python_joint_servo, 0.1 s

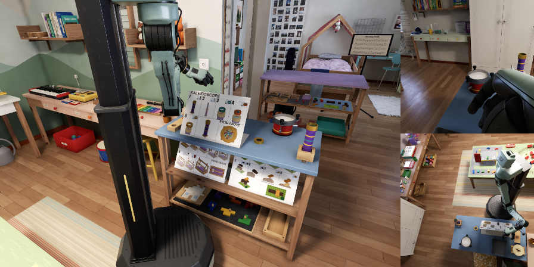R joints -83 24 107 -58 -106 102, 348 528 301, 41 47 -78, 80 -59 7, 43, tips 20 14 144, 20 99 145, 8 52 89, -13 49 80. Torso joints 650. Base. Camera 109 -903 665, 12 88 -46, 99 -15 -2
arm.servo_j([-1.452, 0.410, 1.864, -1.006, -1.852, 1.778])
arm.gripper.move(0.043)
arm.move_thumb(0.020, 0.014, 0.144)
arm.move_index(0.020, 0.099, 0.145)
arm.move_middle(0.008, 0.052, 0.089)
arm.move_ring(-0.013, 0.049, 0.080)
torso.move(0.650)
base.move(0.000, 0.000, 0.000)

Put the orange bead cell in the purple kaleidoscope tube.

arm.servo_j([-1.529, 0.473, 1.720, -1.022, -1.856, 1.872])
arm.move_index(0.020, 0.098, 0.145)
arm.move_middle(0.008, 0.053, 0.089)
